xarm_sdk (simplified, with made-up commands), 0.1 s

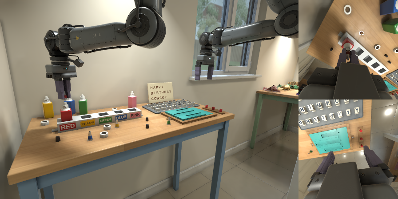R 219 -250 205, 0 0 -100, 0 -100 0, 94. L 335 456 142, 1 0 -100, 50 -86 0, 16. Base. Camera -357 476 269, 83 -51 -22, -52 -85 2
right.set_servo_cartesian([219.2, -249.8, 205.3, -180.0, 0.0, 0.0])
right.set_gripper_position(850)
left.set_servo_cartesian([334.7, 455.7, 142.4, 180.0, -0.4, 30.3])
left.set_gripper_position(144)
base.move(0.0, 0.0, 0.0)

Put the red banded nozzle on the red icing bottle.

right.set_servo_cartesian([219.3, -249.6, 205.3, -180.0, 0.0, 0.0])
left.set_servo_cartesian([330.1, 457.7, 138.4, 179.9, -0.3, 29.8])
left.set_gripper_position(108)
base.move(-0.1, 0.0, 0.0)
